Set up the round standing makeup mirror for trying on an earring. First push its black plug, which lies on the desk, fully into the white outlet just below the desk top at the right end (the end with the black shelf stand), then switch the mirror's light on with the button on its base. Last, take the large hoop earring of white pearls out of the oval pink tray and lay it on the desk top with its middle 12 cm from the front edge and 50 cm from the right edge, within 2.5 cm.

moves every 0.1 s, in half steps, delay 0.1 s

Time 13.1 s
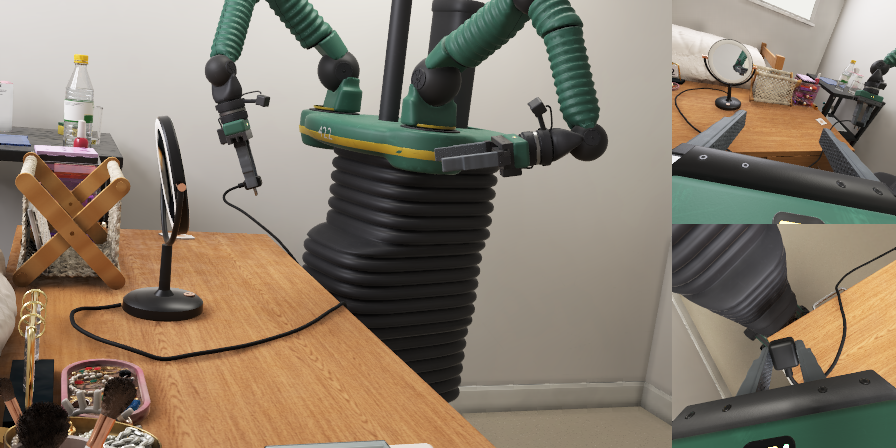C510 R458571720537593497496498400035e447445768 L550536624403523501500495600110e590453653

R493506533497536489500
R493506533495536488500
R493506533494536490500
R494508534494536490500
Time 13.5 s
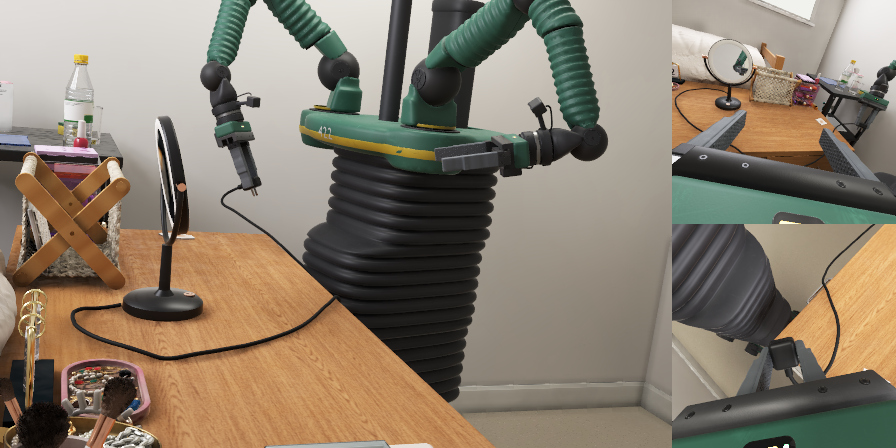C510 R456572727541590484469497405035e444446778 L550536624403523501500495600110e590453653

R493508533495536488500
R491508532495536488500
R493510533495534488500
R491512532494534490500e486526573
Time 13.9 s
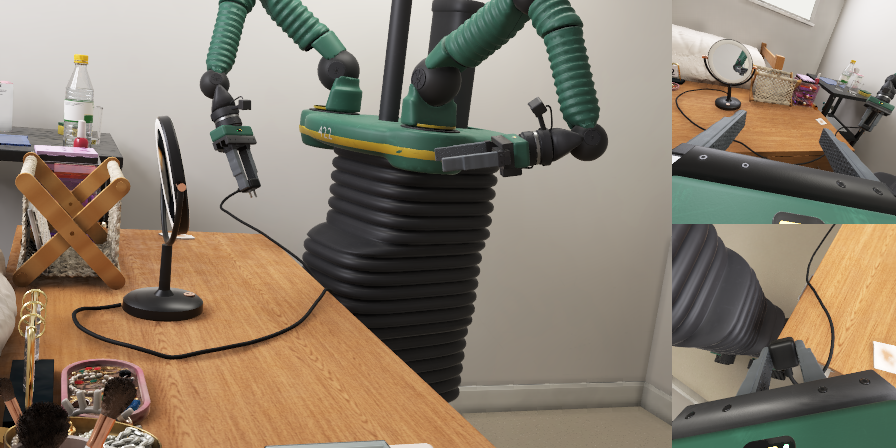C510 R455575733543585470445498416035e441448790 L550536624403523501500495600110e590453653

R491518532493536489500e485534579
R491522532490536490500
R492528530489534491500
R491534527489534491500
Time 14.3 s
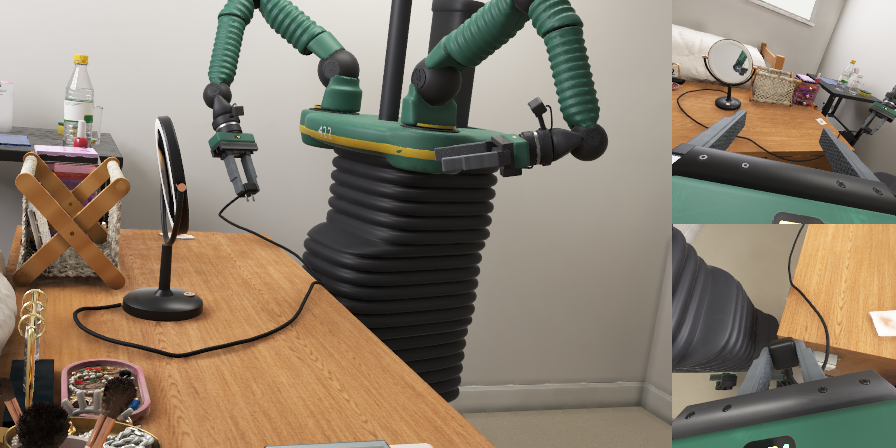C510 R453579739540580454426499433035e438455805 L550536624403523501500495600110e590453653

R488538528487534490500
R488540528486536492500
R490542529486536492500
R491540527488532493500
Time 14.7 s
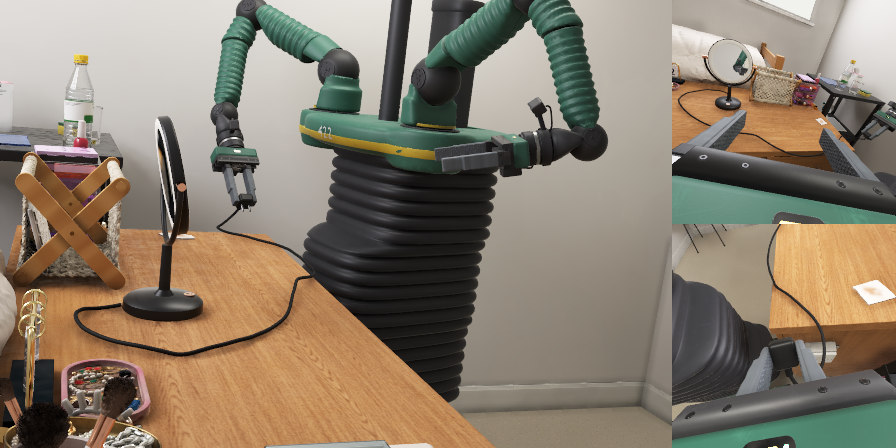C510 R451587745531572438411499454035e438470825 L550536624403523501500495600110e590453653

R494524518491520495500
hold
hold
hold
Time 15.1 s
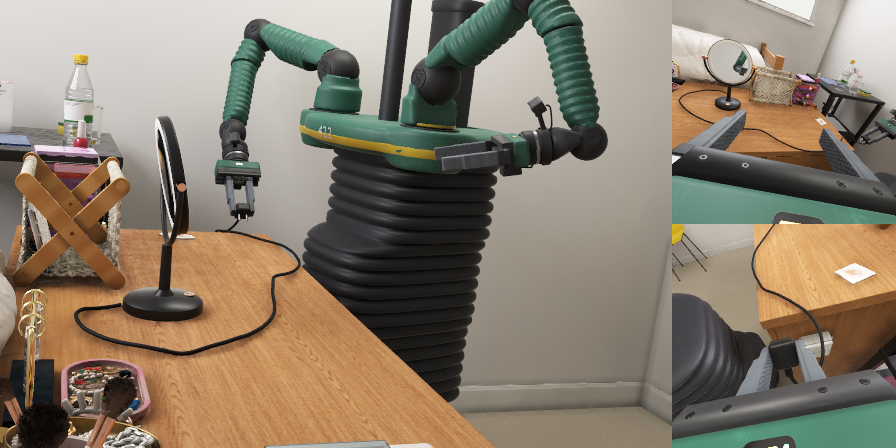C510 R449593748524567429405500468035e442481837 L550535625403523501500495600110e590453653

hold
hold
R500498500
hold
hold
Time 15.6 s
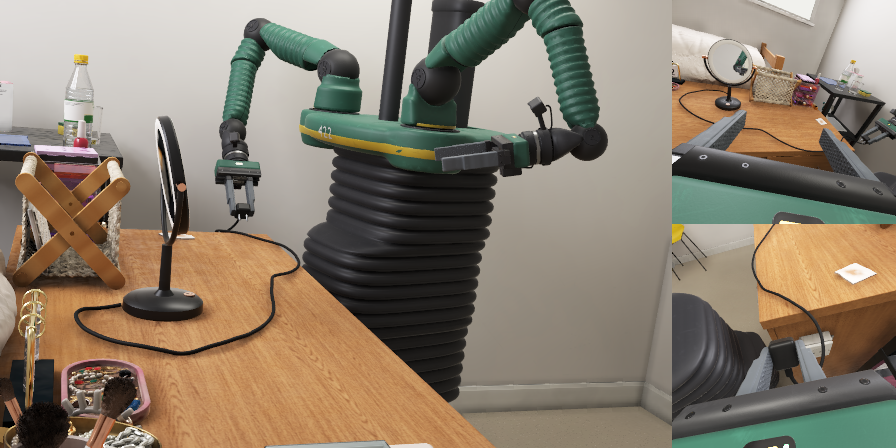C510 R449593748524567430405500468035e442481836 L550536624403523501500495600110e590453653

hold
R500502500 L501500503
R500512500e500514500 L501512503e500516500
R501528503e502530501 L501528503e499532502
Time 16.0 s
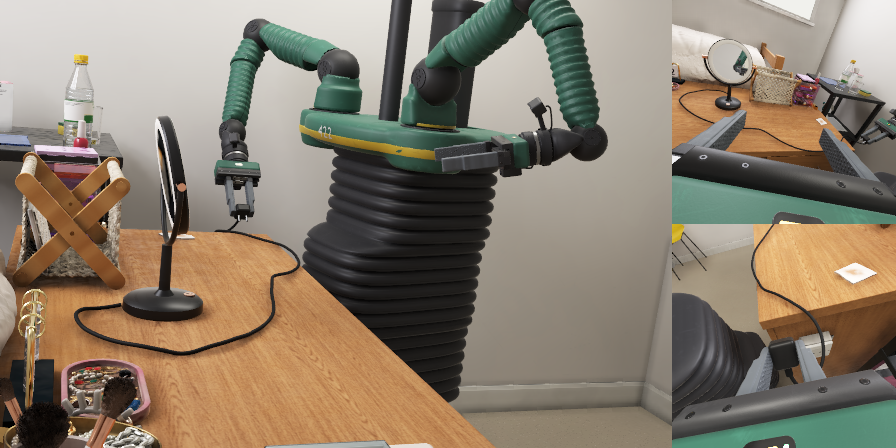C510 R449593748524567430405500468035e442481836 L550536625403523501500495600110e590453653

R501542503e502544501 L500542500e500544500
R499552502e497552501 L500550500e502550497
R500550500e498552499 L500550500e502550497
R500544500e500546500 L501544503e501546498
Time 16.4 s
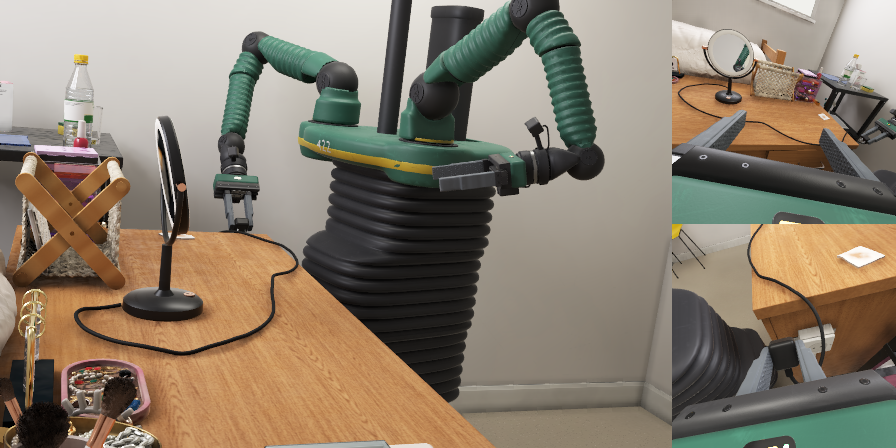C510 R449603748524567429405500468035e442490836 L550546624403523501500495600110e590461653

R501540503e500542500 L501540503e500542500
R501540503e500540500 L501540503e500542500
R499538502e500540500 L502538501e499542502
R500536500e501538498 L500536500e499540502
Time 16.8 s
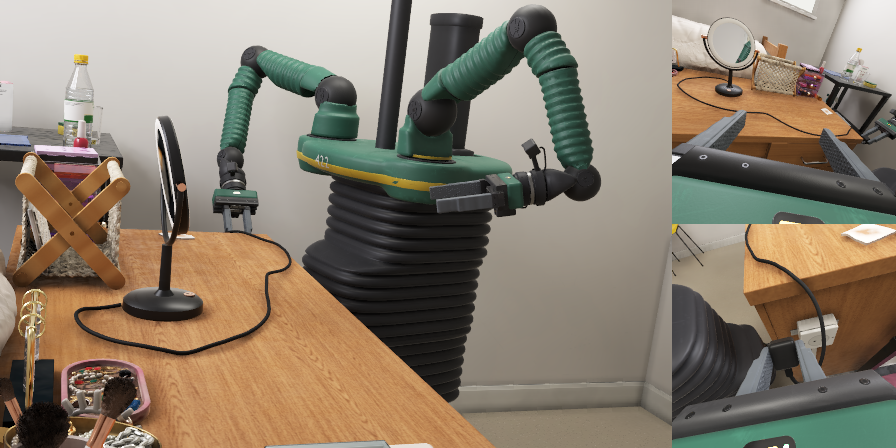C510 R450613748524567429405500468035e442499836 L550556625403523501500495600110e591471653

R502530501e503530499 L499528502e497534505
R501516503e503518499 L501514503e497520505
hold
hold
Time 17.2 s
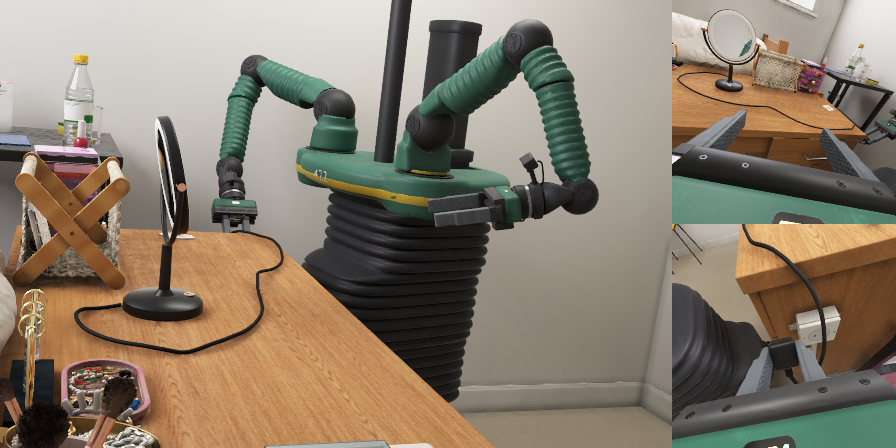C510 R449618748524567430405500468035e442506836 L550561624403523501499495600110e590478653

hold
hold
R486518496485500494500
R471538495469500489500
R464546495463500488500
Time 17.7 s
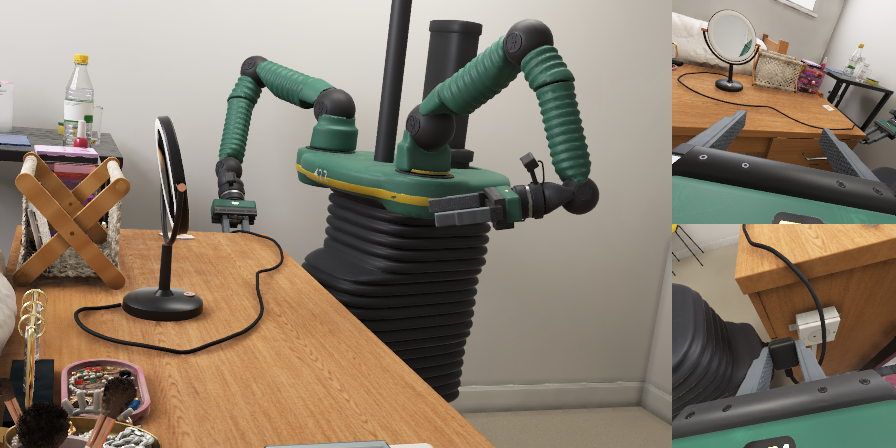C510 R448619748525564427405500468035e442509837 L550561624403523501500495600110e590478653

R461546496463502488500
R463546497464502486500
R464546495464502486500
R461546496463502488500
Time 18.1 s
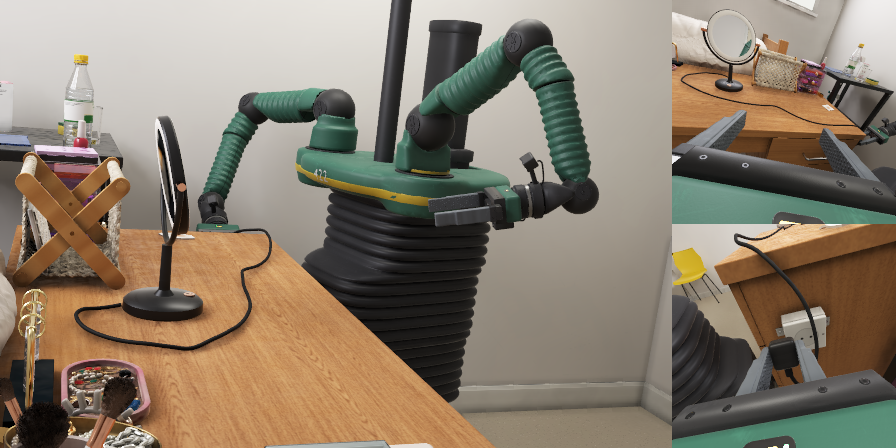C510 R441629747530539413405500468035e442535839 L550561625403523501500495600110e590478653

R461544496465502489500
R464540498468502488500
R467536497471502490500
R478528499477500491500
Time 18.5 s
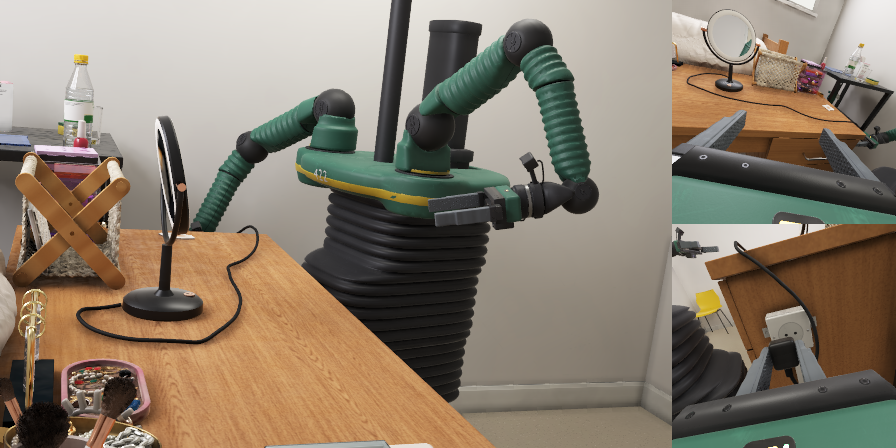C510 R433639746532512406405501468035e445562828 L550561625403523501500495600110e590478653

R488514500
hold
hold
hold
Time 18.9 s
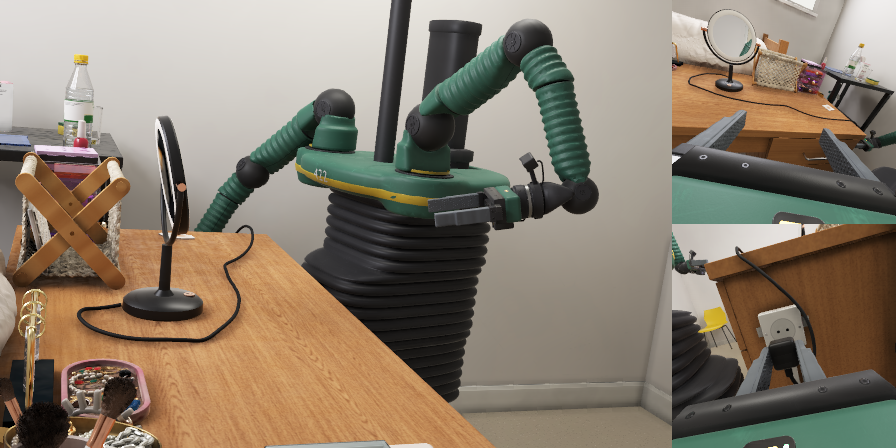C510 R430643746532501405405501468035e447574816 L550561624403523501500495600110e590478653

hold
hold
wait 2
R508490474
R517484450500502500500
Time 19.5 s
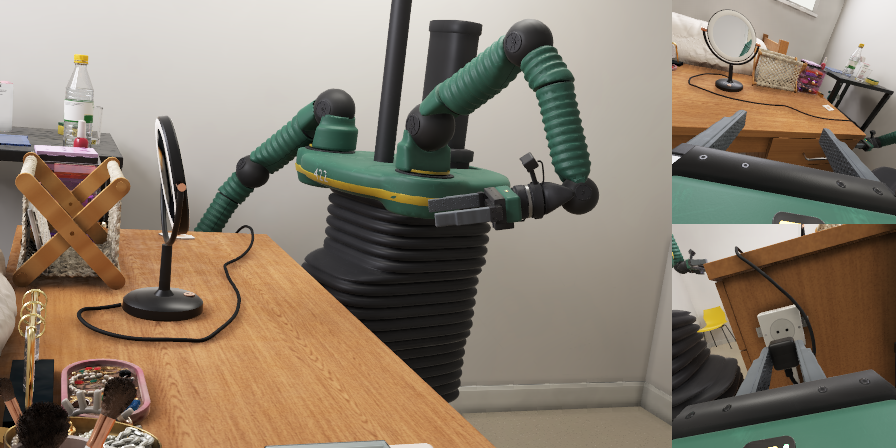C510 R430643746532502405405501468035e447574816 L550561625403523501500495600110e590478653

R520486445501502498500
R518492457
R513494470
R508496479
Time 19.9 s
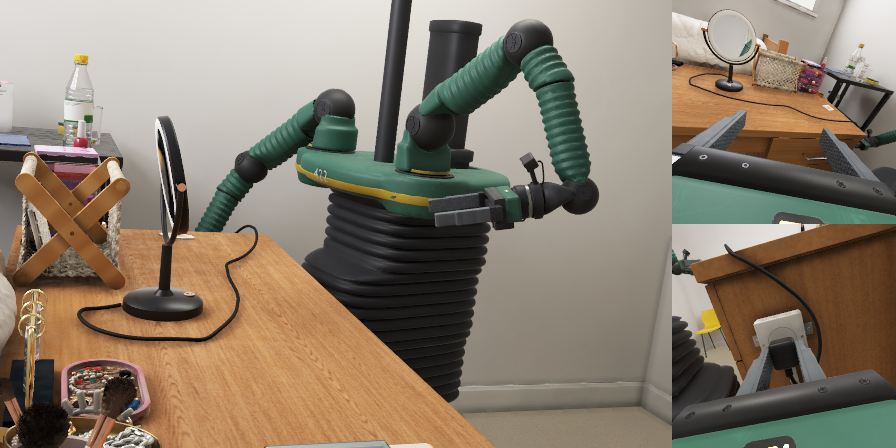C510 R433641736532502405405502468035e446571818 L550561624403523501500495600110e590478653

R506498485
R505498487
R504498489
R504496489
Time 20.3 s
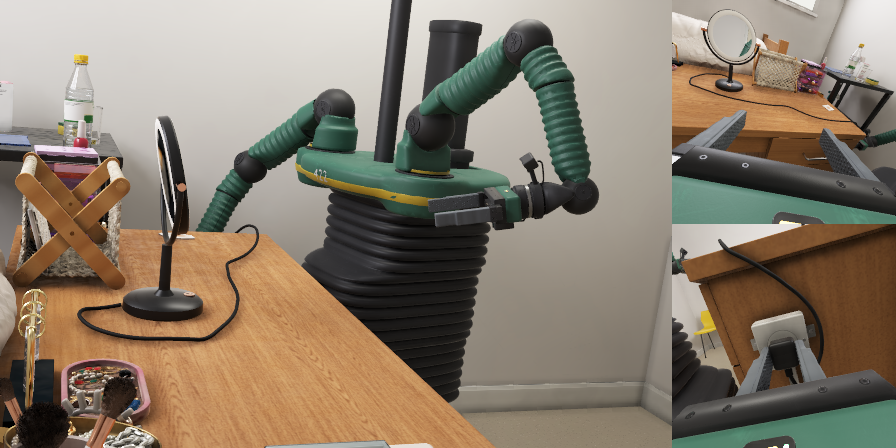C510 R434640732531502405405502469035e445571818 L550561624403523501500495600110e590478653

hold
R501498494
hold
L500498500
